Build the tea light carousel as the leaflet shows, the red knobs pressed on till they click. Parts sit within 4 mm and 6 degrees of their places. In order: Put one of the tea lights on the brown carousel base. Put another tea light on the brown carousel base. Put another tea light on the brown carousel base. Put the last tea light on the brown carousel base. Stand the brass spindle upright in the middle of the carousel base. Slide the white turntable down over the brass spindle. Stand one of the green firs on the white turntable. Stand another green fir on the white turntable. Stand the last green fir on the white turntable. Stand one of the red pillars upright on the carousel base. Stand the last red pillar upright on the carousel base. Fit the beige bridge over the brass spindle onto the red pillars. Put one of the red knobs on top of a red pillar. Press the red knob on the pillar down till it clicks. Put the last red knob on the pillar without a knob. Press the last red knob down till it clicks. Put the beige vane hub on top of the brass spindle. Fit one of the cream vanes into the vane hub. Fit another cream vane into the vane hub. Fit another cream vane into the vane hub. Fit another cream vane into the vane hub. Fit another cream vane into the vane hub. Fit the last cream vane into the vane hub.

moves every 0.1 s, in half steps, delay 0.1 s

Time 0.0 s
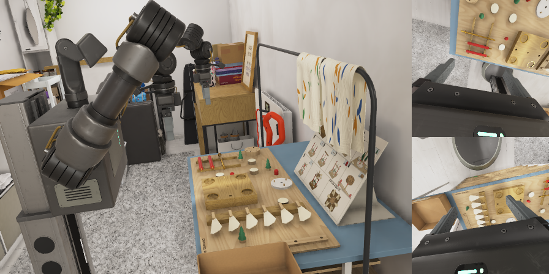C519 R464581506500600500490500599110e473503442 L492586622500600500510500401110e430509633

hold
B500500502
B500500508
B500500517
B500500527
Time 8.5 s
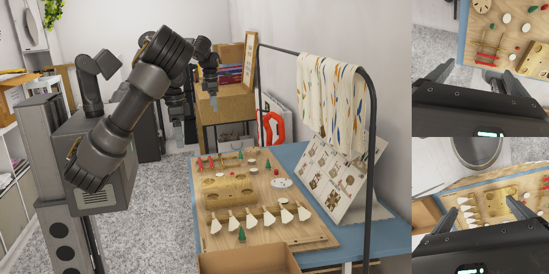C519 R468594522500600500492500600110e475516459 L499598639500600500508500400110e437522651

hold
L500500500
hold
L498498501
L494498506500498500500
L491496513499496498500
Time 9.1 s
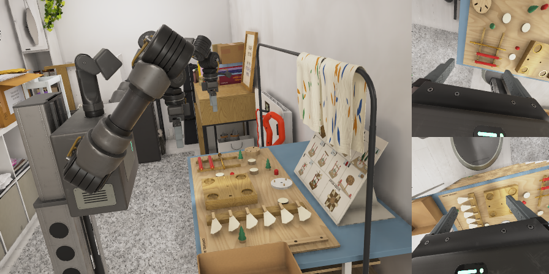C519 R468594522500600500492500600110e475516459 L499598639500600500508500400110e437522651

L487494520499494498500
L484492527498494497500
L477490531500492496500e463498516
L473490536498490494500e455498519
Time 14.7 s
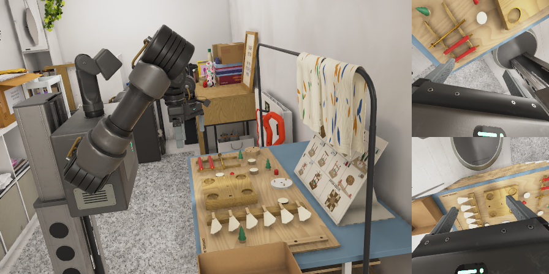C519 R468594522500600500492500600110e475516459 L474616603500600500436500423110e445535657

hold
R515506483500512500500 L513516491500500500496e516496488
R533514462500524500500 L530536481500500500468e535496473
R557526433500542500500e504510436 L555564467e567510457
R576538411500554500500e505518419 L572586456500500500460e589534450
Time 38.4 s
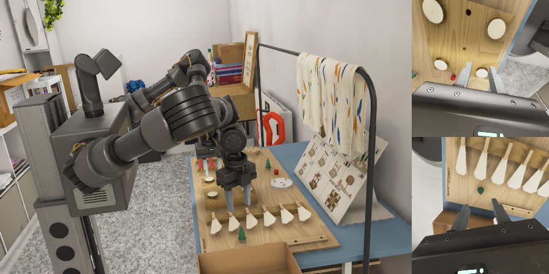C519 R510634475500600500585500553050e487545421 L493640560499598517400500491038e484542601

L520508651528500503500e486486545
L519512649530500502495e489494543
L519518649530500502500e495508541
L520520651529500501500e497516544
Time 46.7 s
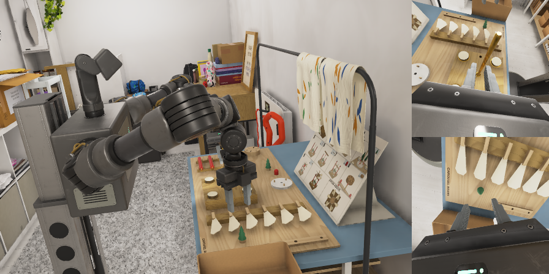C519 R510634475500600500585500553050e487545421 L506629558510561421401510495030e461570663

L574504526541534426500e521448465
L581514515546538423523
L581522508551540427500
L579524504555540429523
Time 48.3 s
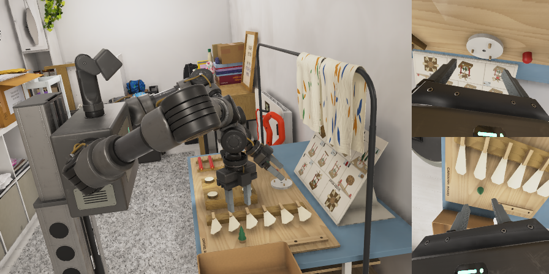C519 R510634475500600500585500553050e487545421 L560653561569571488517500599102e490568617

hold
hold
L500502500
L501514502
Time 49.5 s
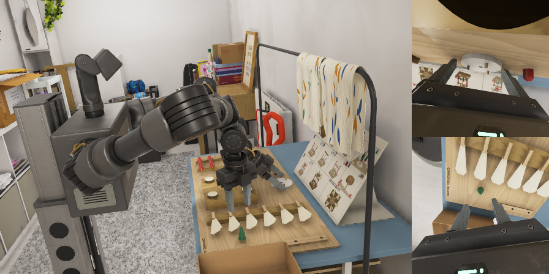C519 R510634475500600500585500553050e487545421 L560661561570571488517500599102e491574617

hold
hold
hold
hold
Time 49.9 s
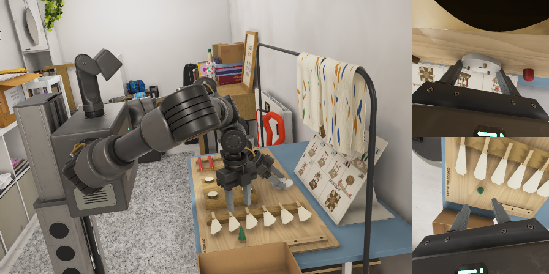C519 R510634475500600500585500553050e487545421 L560661561570571488517500599076e491574617

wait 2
R500504500494514502500 L498478501501504502500
R499508498487530506497 L496454500505510504500
R499514498478554507500e520480565 L489422505510528512500
R498520497468570506497e525480584 L480402510517550520500
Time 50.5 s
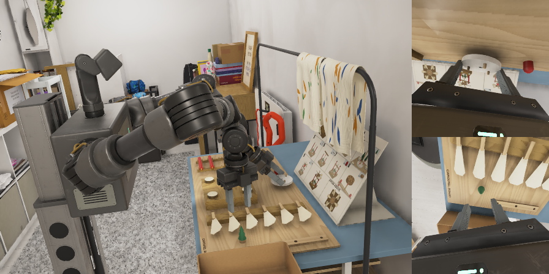C519 R510635475497600495591504542047e488545424 L559656561568572486522498598076e491571618

R496524498461582501500e527480606 L474388514519570526500
R496528498457584499500e531500608 L468390516517582527500
R498530497456580495500e527502609 L464392514512590526500
R498534497461570491500e524514596 L461396513506594520500
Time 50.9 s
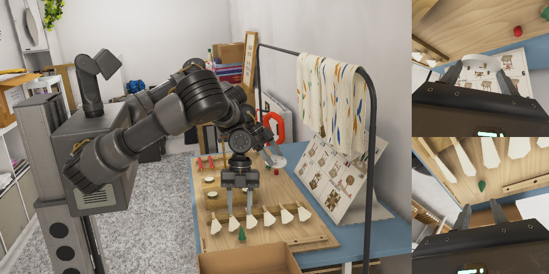C519 R510640474486595471598508481044e495542448 L553633564540585467569495572076e481551626

R498534497471548492500e517520567 L458398513497594514500e477468520
R499532498485526495500e515524538 L455402512488594510500e484478508
R500522500494510499500 L452404510480594506500
L450408508473590503500
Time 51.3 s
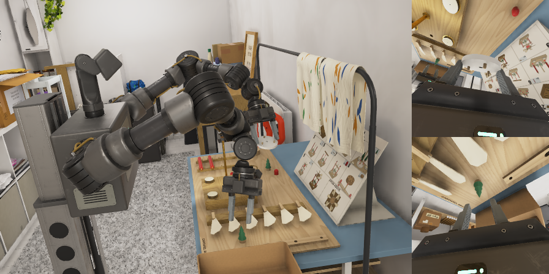C519 R510646474482591462591500458044e497546457 L545614566507584447598503518076e477544628

R499502498 L443422503468580499500
L441438500469568496500
L446466494476546496500
L460492490487522499500
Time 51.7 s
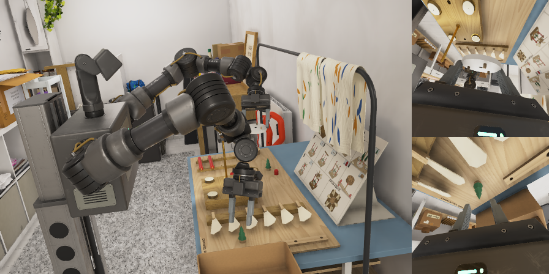C519 R510647474482591462591500458044e497546457 L534602566482573435596500473076e476543630

L476504492496508500500
hold
hold
hold
L483502492
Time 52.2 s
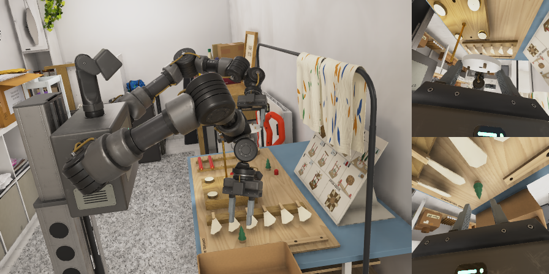C519 R510647474482591462591500458044e497546457 L531602565479572434595499469076e475543631

L462504482
L434504471
L412504463
L401506461
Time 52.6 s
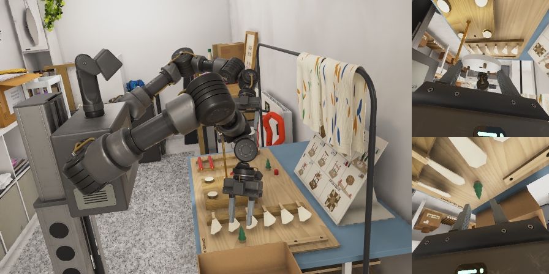C519 R510647474482591462591501458044e497546457 L520603560479572434595499470076e471542637

L404506462
L423504469
L447502477
L473502487
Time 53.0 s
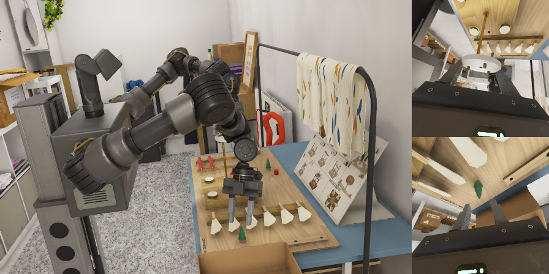C519 R509647474482591462591501458044e497546457 L505604554479572434595499469076e467542643

hold
hold
hold
hold
L500502500
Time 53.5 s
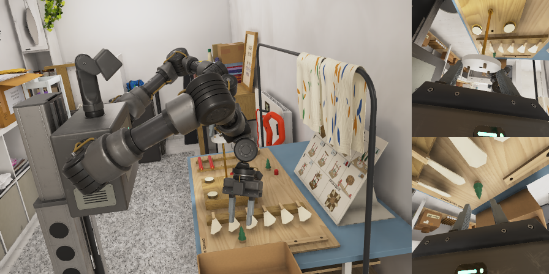C519 R510647474482591462591501458044e497546457 L504605553479572434595499469076e466543644

L500506500
L500510500
L500512500
L500512500
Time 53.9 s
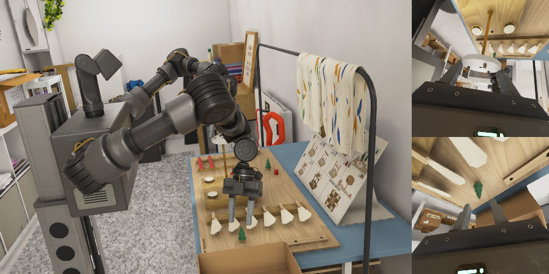C519 R510647474482591462591501458044e497546457 L504606553479572434595500469076e467543644

L500510500
L498510501
L498510501
L498512501
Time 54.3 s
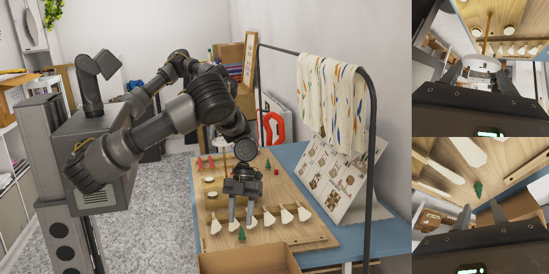C519 R510647474482591462591501458044e497546457 L504608553479572434595499469076e467544644

L500512500
L500510500
hold
hold
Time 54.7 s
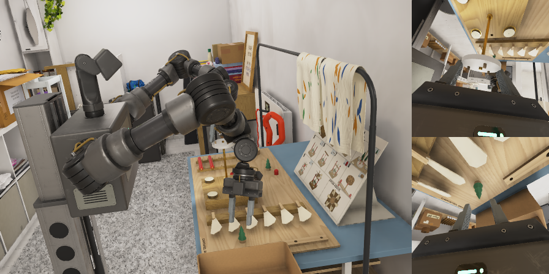C519 R510647474482591462591501458044e497546457 L504610553479572434595499469076e468545644

hold
L500520496
L501544490
L499572484
L501586483
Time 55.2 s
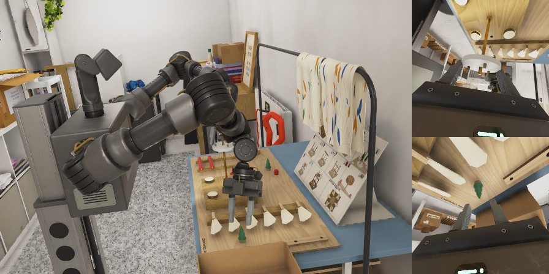C519 R509647474482591462591500458044e497546457 L504616552479572434595499469076e471549643

L500596488e532548487
L501600494e530550488
L500600500e527554490
L500596500e525556491
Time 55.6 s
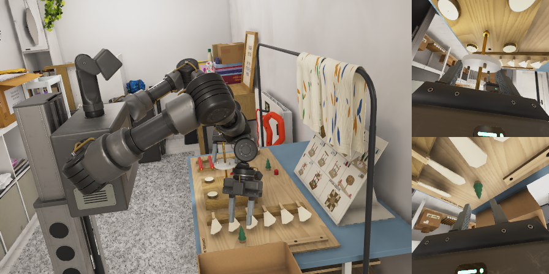C519 R510647474482591462591500458044e497546457 L504634550479572434595500469076e477559640

L500580500e521548489
L500560500e515536493
L500532500500500500500e508522495
L498512501e503510498
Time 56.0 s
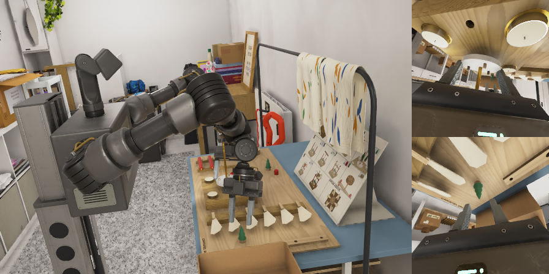C519 R510647474482591462591501458044e497546457 L504649550479572434595500469076e480567639

hold
hold
hold
R500516500500502500500
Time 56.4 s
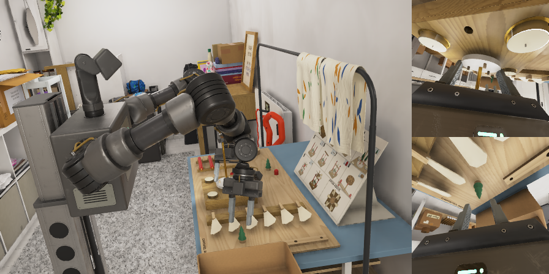C519 R509647474482591462591500458044e498546457 L504649550479572434595500469076e480567639

R500534500 L500500500
R500556500
R500566500 L500500500
R500562500
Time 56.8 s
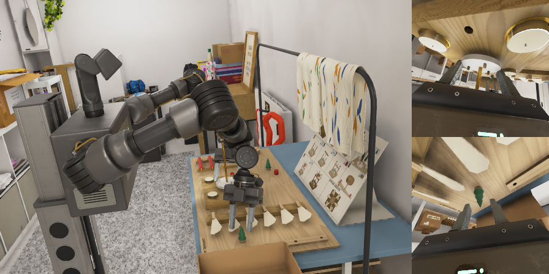C519 R509656474481591462590501457044e500553458 L504649550479572434595500469076e480567639

R500548500
R500526500
hold
hold
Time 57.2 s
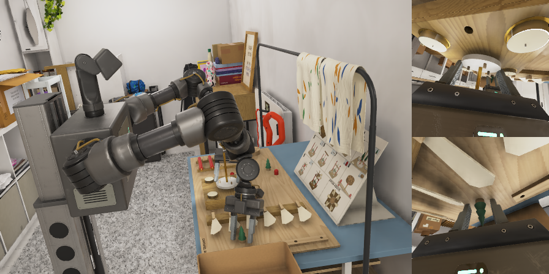C519 R509662474481591462590501457044e502558458 L504649550479572434595500469076e480567639

R500498500499500498469 L500500500500500500520
hold
R500500500500500500500
hold
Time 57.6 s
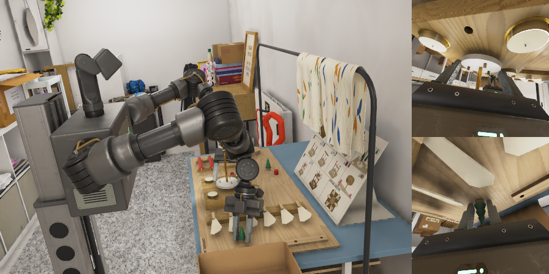C519 R510662474482591462590500457023e502558459 L504649550479572434595500469097e480567639

hold
hold
hold
hold
R499480503 L502484515
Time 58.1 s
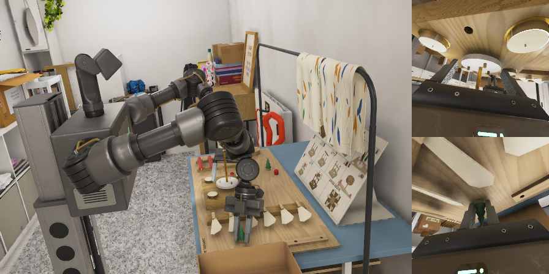C519 R510662474482591462590500457023e502558458 L504649550479572434595500469096e480567639

R500458507501504497500 L509468532503498501500
R499430529503520493500 L518452565508494502500e467470538
R496418553508538490500 L525446591515492502500e462460536
R496416583510560486500 L533448614525486503500e458450534
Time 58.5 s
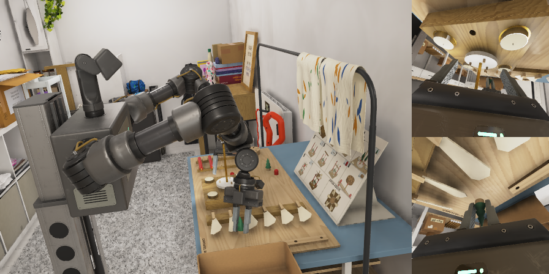C519 R509651479481592466585498447023e499551457 L507642560480575437596502472096e475562645

R497422604512574485500e485462507 L537454628534482505500e462446522
R498436615511584488500e487468520 L536464634539476506500e468450513
R498446623513588491500e491482520 L536468641543474504500e474458507
R496458624511590495500 L535476644546470501500e481468503
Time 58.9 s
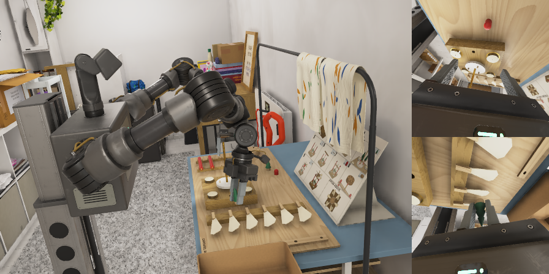C519 R509638500476596485545497411023e497544460 L513634586486587453599510488096e468552649

R496466624512590500500 L536478645548468500500e487476499
R498474623510590505500 L537484647548466498500e493476493
R499484621509590511500 L538490644549466495500e497476488
R498496623508590516500 L535496637546466494500
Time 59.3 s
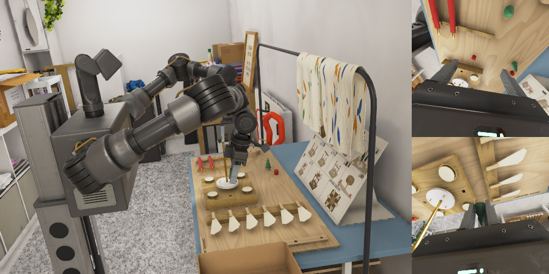C519 R508632524472596507487504401023e499550464 L520631614494598479599509513096e465548649

R497512618507586519500 L529502619541470493500
R499534603506574520500 L521512584529478493500
R498552579504558517500 L511520547518488495500
R499556546502534511500 L505518518
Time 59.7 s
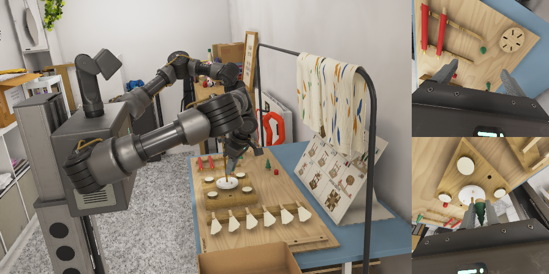C519 R507637544468591525441501419023e503564469 L524632631499600498596501529096e466547648

R500544519
R501524502
hold
hold
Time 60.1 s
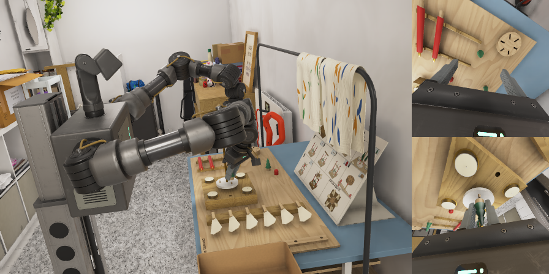C519 R507643546468591528436501423023e505569470 L524633632500600500595500530096e466548647

hold
hold
R499504498501500502500
R497508499504500502500
R498512501505500504500
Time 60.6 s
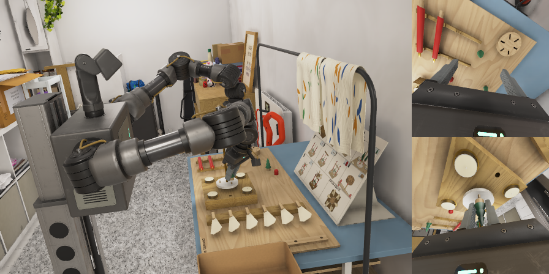C519 R507644546467590528436501423023e505570469 L524633632500600500596500530096e466548647

R500512500
R500510500
R500510500
R500510500
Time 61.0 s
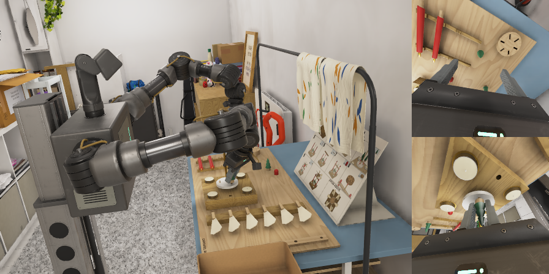C519 R507646546466589530436501423023e505572468 L524633632500600500596500530096e466548647

R500510500
R500510500
hold
hold
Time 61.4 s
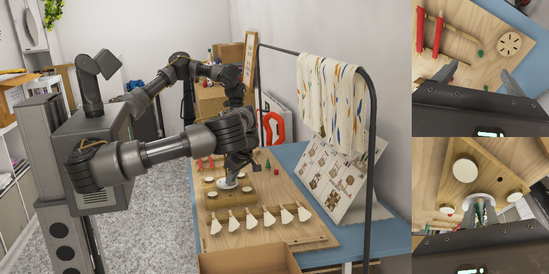C519 R507648546466589530436501423023e505573469 L524633632500600500596500530096e466548647

R499500498
hold
hold
R500500500500500500514 L500508500515508502483
R502496499 L499520503533516503460
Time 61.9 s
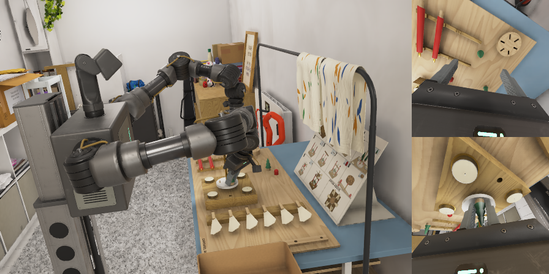C519 R507648546466589530436501423023e505573468 L524634632500600500596500530096e467547646

R507482493 L500540504553526509460
R515462483 L500552507562530512460
R528442463497500499500 L500554504551524510466
R541432438494500494500 L499546503529514505500
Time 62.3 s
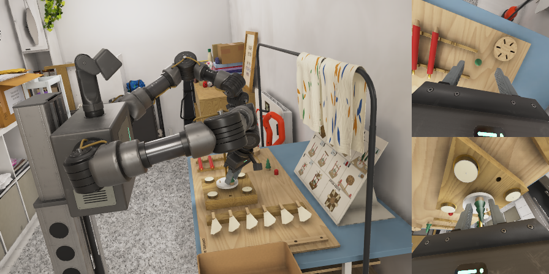C519 R509643544466589530436501423037e505569467 L524642633496594534599499512055e479549630

R549434409491500489500 L498528504
R554444387488500484500e480430439 L497512502504502502500
R558462368485500484500e475428438
R558472361482500483500e470430441
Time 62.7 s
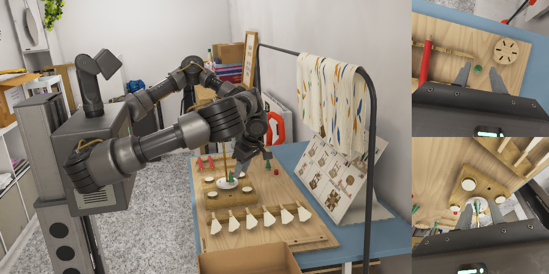C519 R517633529472593525436501423037e503559459 L524647634496591542600500509043e481551628

R557484359481500481500e472446442
R555488360480500480500e475460442
R554496358482500479500e477472441
R554502358482500479500
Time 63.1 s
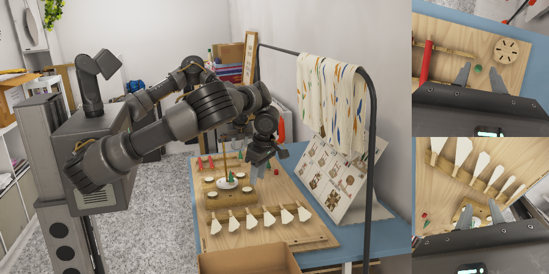C519 R530628499486598513436500423037e496547444 L524646633496591542600501509043e481551628

R551512368483500480500
R544516384484500482500
R529524420487500487500
R515526457
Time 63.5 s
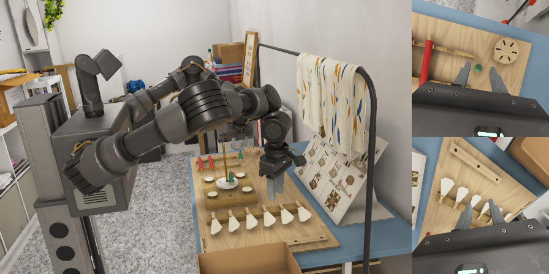C519 R540630474498600502436501423037e493547434 L524646633496591542600501509043e481551628

R506518484496500498500
R502508496
hold
hold
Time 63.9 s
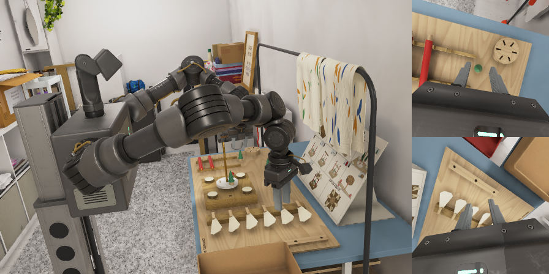C519 R541633471500600500436500423037e494548434 L524646633496591542600501509043e481551628

hold
L500516500
L500534500
L500556500
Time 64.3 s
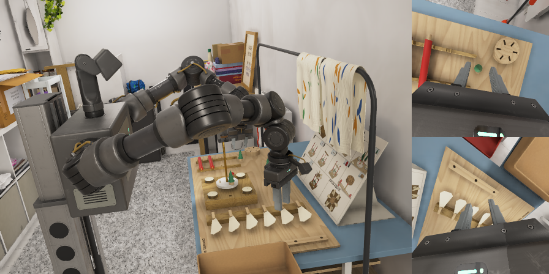C519 R541633471500600500436500423037e494548434 L524649633496591542600501509043e482553628

L500568500
L500562500
L500546500
L500524500
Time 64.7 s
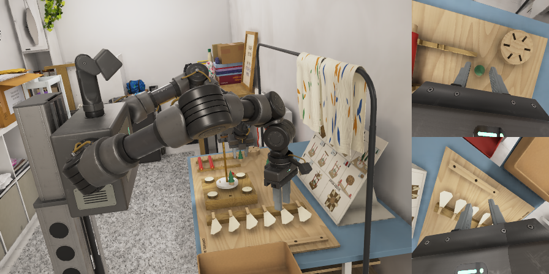C519 R541634471500600500436500423037e494548434 L524661633496591542600501509043e485561628

hold
hold
L500498500499500498470
hold
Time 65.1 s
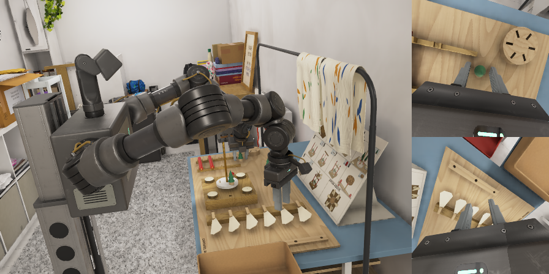C519 R541633471500600500436500423037e494548434 L524662633496591542600500509043e485562628

hold
hold
hold
hold
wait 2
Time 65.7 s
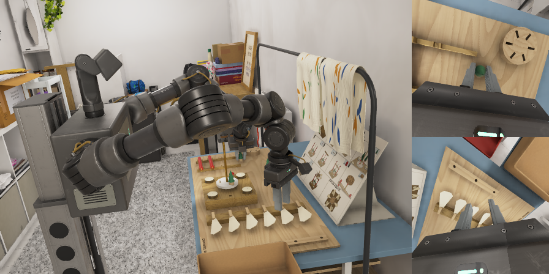C519 R541633471500600500436500423037e494548434 L524662633496591542600500509023e485562628

L497478499
L494452499500502500500e487458499
L477418493500506500500e472432508
L458398486498510501500
L433392477495518503500
